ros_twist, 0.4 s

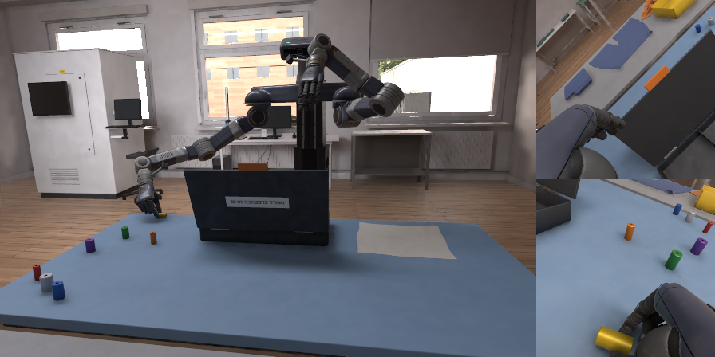R 506 -494 21, -12 36 -93, 94 33 1, 7, tips 15 31 124, 15 62 125, 6 44 68, -9 40 59, -21 39 54. L 466 134 444, 0 0 -100, -100 0 0, 96, tips 15 12 123, 21 -106 124, 4 -106 125, -13 -107 122, -28 -104 102. Base. Camera 1670 458 470, -91 -36 -21, -36 93 -3

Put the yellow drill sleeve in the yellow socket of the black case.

right_twist: {linear: {x: -0.002, y: 0.001, z: 0.140}, angular: {x: 0.00, y: 0.00, z: 0.00}}
right_gripper: {position: 0.000}
right_thumb: {thumb_x: -0.001, thumb_y: -0.006, thumb_z: 0.002}
right_index: {index_x: -0.001, index_y: 0.003, index_z: 0.002}
right_middle: {middle_x: 0.000, middle_y: 0.000, middle_z: -0.008}
right_ring: {ring_x: -0.002, ring_y: 0.003, ring_z: -0.004}
right_little: {little_x: -0.001, little_y: 0.002, little_z: -0.003}
left_twist: {linear: {x: 0.000, y: 0.000, z: 0.000}, angular: {x: 0.00, y: 0.00, z: 0.00}}
left_gripper: {position: 0.096}
left_thumb: {thumb_x: 0.000, thumb_y: 0.000, thumb_z: 0.000}
left_index: {index_x: 0.000, index_y: 0.000, index_z: 0.000}
left_middle: {middle_x: 0.000, middle_y: 0.000, middle_z: 0.000}
left_ring: {ring_x: 0.000, ring_y: 0.000, ring_z: 0.000}
left_little: {little_x: 0.000, little_y: 0.000, little_z: 0.000}
cmd_vel: {linear: {x: 0.000, y: 0.000}, angular: {z: 0.000}}
